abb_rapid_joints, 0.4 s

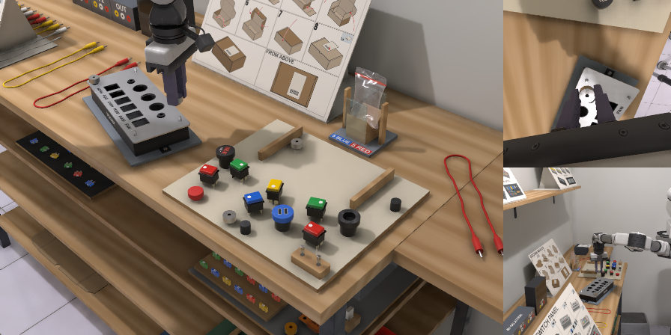R joints -61 110 92 117 73 80 -161, 667 14 107, -1 1 -100, -95 -30 1, 22. Torso joints 633. Base. Camera -36 -823 736, 59 54 -60, 66 -75 -4
MoveAbsJ [-61.4,110.2,91.8,117.4,72.6,79.9,-161.5], vmax, fine, tool0;
g_MoveTo 21.6;
Set_torso [632.9];
Set_base [0.0,0.0,0.0];

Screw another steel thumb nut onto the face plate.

MoveAbsJ [-61.2,110.1,92.5,117.6,73.0,79.4,-163.1], vmax, fine, tool0;
g_MoveTo 0.0;
